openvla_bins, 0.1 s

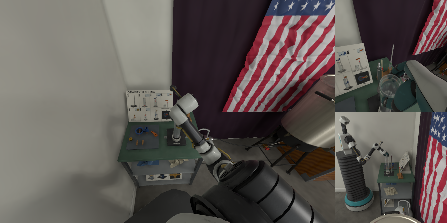R 74 -17 702, -37 42 83, 67 -50 55, 44, tips 15 17 124, 24 75 125, 6 76 125, -10 43 56, -22 42 51. Base. Head -33 42. Camera 799, 0 -74 -67

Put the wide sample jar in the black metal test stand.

128 128 129 128 128 128 77 128 128 128 128 128 128 128 128 128 128 128 128 128 128 128 128 128 128 128 128
